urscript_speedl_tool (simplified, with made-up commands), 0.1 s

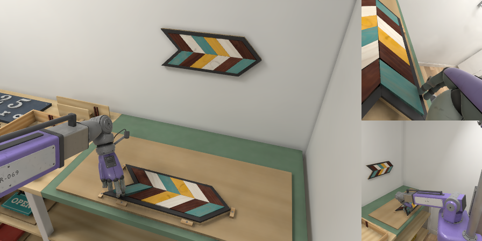R -209 724 708, -3 100 6, 44 7 -90, 51, tips 15 15 122, 24 81 123, 6 80 122, -8 31 78, -18 32 70. Base. Camera 775, 1 53 85, 100 -2 0

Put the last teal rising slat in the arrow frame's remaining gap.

speedl(in_tool([-0.007, 0.003, -0.031, -0.06, 0.02, 0.00]), a=5)
rq_move(119)
set_thumb([0.000, 0.000, 0.000])
set_index([0.000, 0.000, 0.000])
set_middle([0.000, 0.000, 0.000])
set_ring([0.000, 0.000, 0.000])
set_little([0.000, 0.000, 0.000])
set_base([0.000, 0.000, 0.00])
